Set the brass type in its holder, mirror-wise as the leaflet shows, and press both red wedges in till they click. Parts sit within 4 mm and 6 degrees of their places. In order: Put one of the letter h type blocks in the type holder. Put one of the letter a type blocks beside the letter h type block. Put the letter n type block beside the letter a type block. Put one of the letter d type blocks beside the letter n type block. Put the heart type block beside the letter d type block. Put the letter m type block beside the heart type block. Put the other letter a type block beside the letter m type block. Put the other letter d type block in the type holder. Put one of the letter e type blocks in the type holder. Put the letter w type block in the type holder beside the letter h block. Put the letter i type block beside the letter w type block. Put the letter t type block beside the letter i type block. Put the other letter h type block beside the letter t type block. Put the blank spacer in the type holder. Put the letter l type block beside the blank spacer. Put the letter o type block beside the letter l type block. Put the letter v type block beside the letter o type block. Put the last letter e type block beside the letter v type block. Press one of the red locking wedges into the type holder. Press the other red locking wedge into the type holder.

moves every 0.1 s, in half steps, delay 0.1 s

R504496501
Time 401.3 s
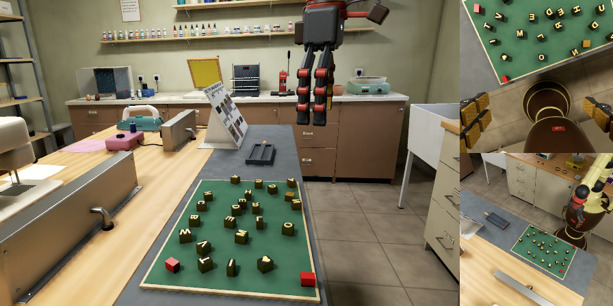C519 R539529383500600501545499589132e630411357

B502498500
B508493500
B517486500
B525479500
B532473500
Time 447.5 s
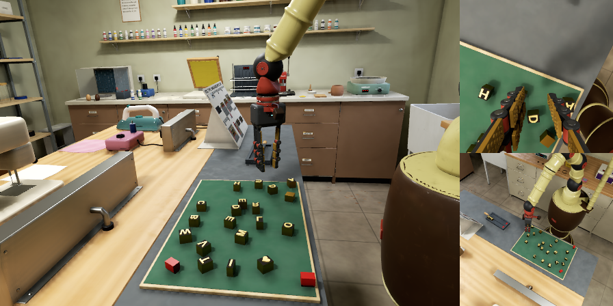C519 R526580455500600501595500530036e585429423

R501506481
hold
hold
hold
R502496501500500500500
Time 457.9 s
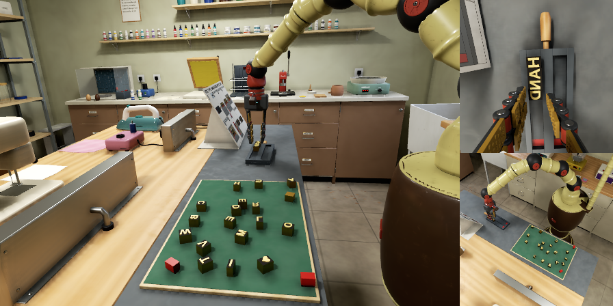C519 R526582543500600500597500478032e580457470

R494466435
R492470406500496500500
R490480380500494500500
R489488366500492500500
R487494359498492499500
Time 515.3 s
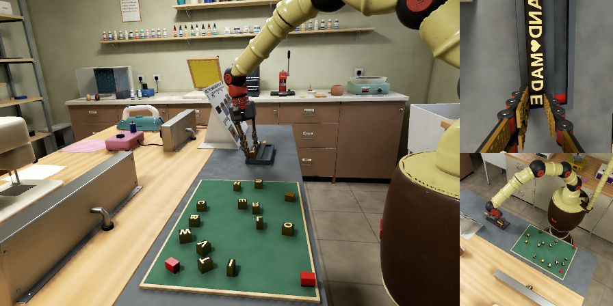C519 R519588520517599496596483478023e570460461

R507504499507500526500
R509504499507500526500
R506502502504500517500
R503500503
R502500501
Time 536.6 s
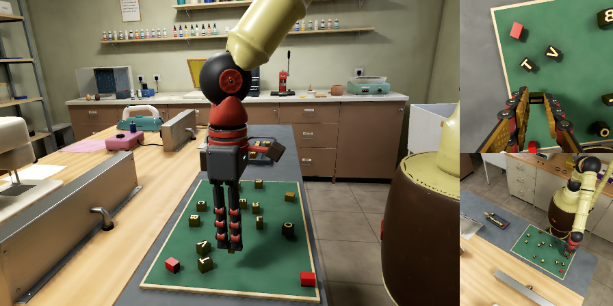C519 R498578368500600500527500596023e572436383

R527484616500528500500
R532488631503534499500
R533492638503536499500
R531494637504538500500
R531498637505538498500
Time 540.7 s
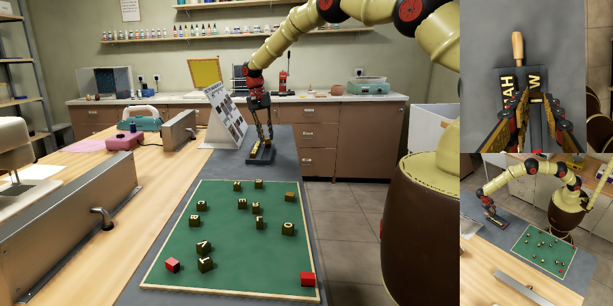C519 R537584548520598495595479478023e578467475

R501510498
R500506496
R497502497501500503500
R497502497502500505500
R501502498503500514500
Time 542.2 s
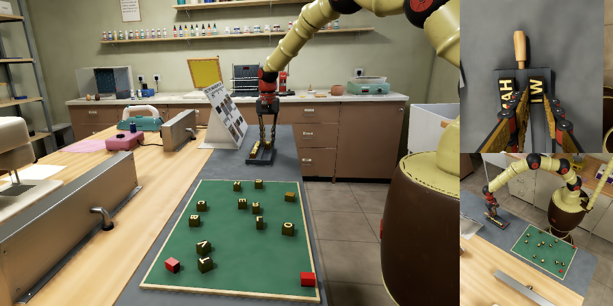C519 R539589549500600500597500478023e586462474

hold
hold
hold
hold
hold
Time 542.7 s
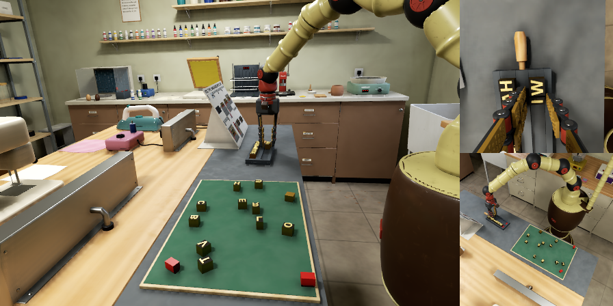C519 R538589549500600500597500478032e586462474

hold
R501496496
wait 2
R501488496
R501478496
R501464498
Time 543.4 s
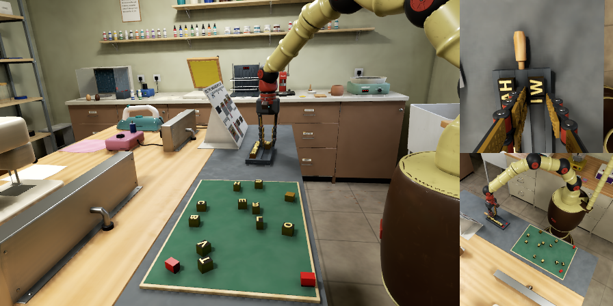C519 R539588549500600500597500478031e586460473

R500458494500500500504
R498456484
R491460468500498500500
R481466439500496500500
R474472410498494499500
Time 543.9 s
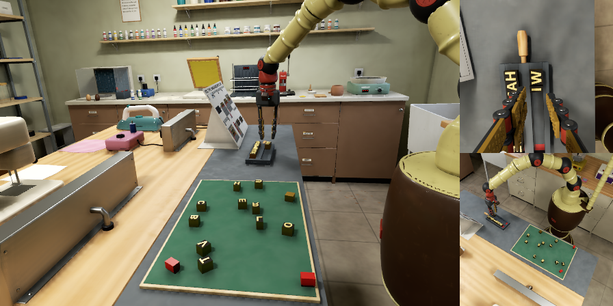C519 R538580546500600500598500478032e587455469

R466480385500492500500
R460486374500490500500
R458492367498488499500
R458494367498486499500
R460498368498486499500
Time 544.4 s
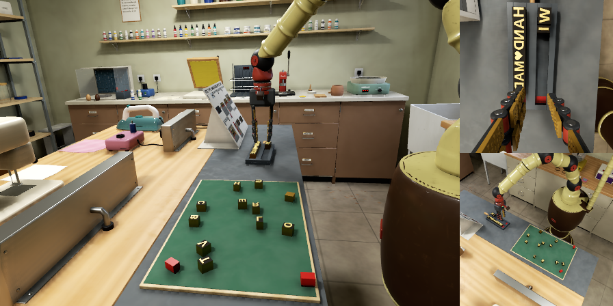C519 R528576518500600501599500486036e585443453

R458498367498486499500
R459496365497484501500
R458496367497484501500
R460496368497482501500
R458498367498482499500
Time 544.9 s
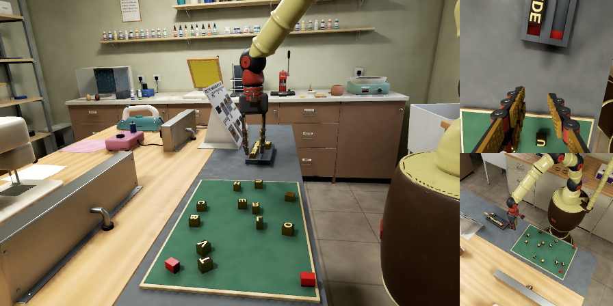C519 R516576480500600501600500501036e581436433

R458496367497482501500
R458498367497480501500
R459496370497480501500
R459498370497480501500
R459498370497480501500
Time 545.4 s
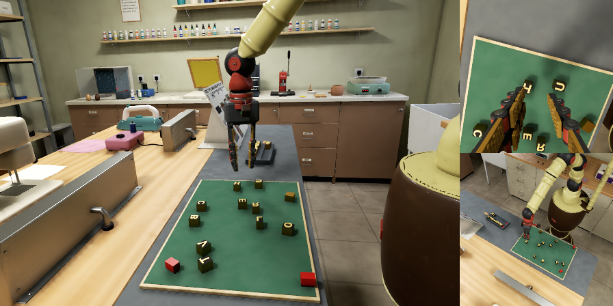C519 R506576449500600501599499517036e578434420

R459498370497480501500
R459496370497480501500
R458496369497480501500
R459500370497480501500
R459504370497480501500
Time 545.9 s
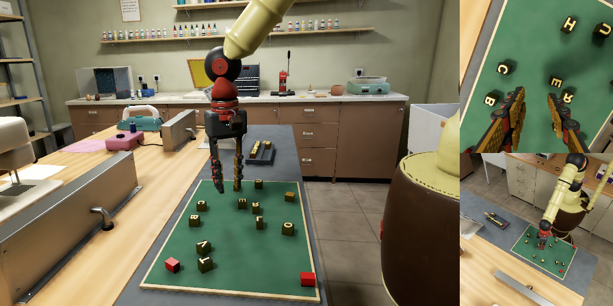C519 R494576412500600501593499536036e571435402

R458506369497482501500
R459510372497484501500
R463514382497486501500
R467514399497488501500
R477512428497490501500
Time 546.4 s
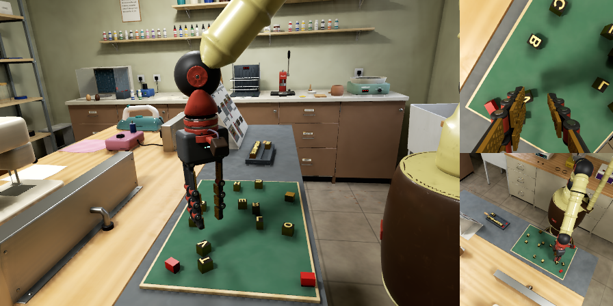C519 R484579380500600501587499549036e563442387

R485510455
R495504481497498501500
hold
hold
hold
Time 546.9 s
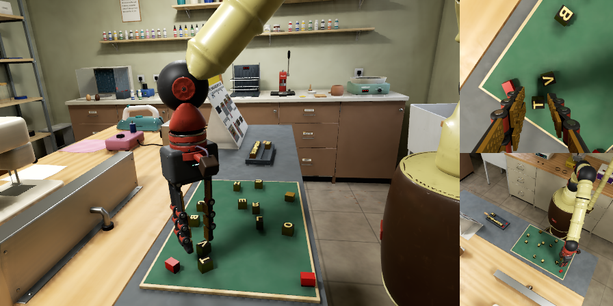C519 R480581371500600500585500552036e561444385

hold
R502498501
R503498503
hold
hold
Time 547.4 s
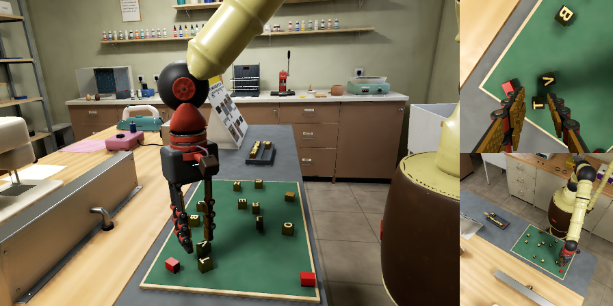C519 R480582371500600500585500552036e561444385

R504496501
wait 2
R511500489
R519506480
R521514474500498500500
R517520479
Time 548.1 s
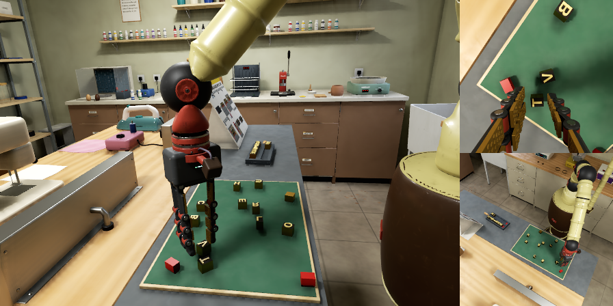C519 R483583369500600500585500552036e562444383

R513526488
R508526497500500500482
R504518500
R504508501
hold
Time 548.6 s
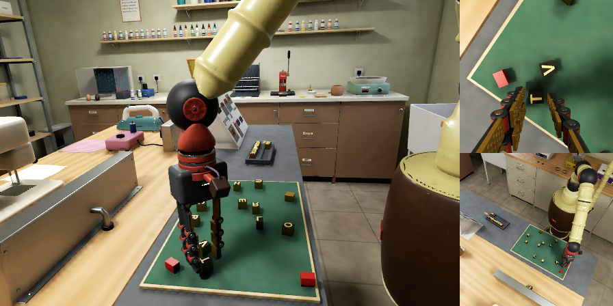C519 R484589366500600500585500553036e560446382

hold
hold
hold
hold
hold
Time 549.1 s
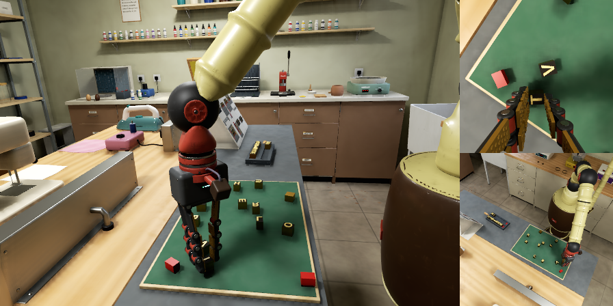C519 R484589366500600500585500553023e560447382

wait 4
R504484500
R504474500
R502458501
R503450503
R505450515500502500500
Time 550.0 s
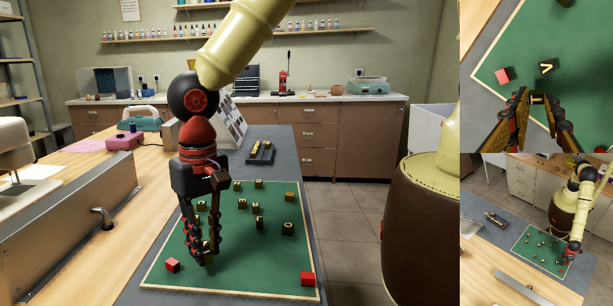C519 R484584366500600500585500553023e562444382

R512462530500504500500
R519472559500508500500
R528478587501510498500
R535482613501514498500
R538488627501516498500
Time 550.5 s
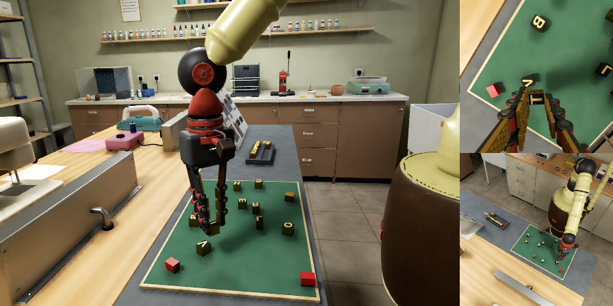C519 R489576380500600500588500548023e568438388

R540494632501518498500
R540496632503518499500
R540496632503518497500
R541496630503520497500
R540498632503520497500
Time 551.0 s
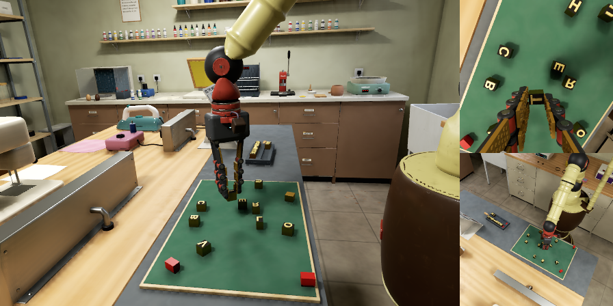C519 R499576418502600499595499531023e574434406

R540496632503520497500
R540496632503520497500
R540496632504520495500
R539498634502520494500
R539498634502520494500
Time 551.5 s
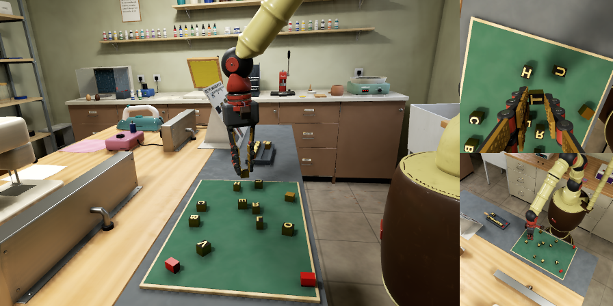C519 R508575449504600500599496515023e577434418

R539498634502520494500
R540496632504518495500
R540496632502518494500
R540496632502518494500
R537496633503516493500
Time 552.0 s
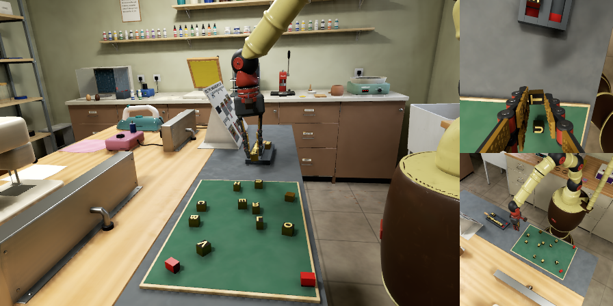C519 R520576486509600498599491496023e579439439

R537496633503514493500
R537500633501514492500
R537502633500514494500
R540508632501512492500
R539510630503510493500
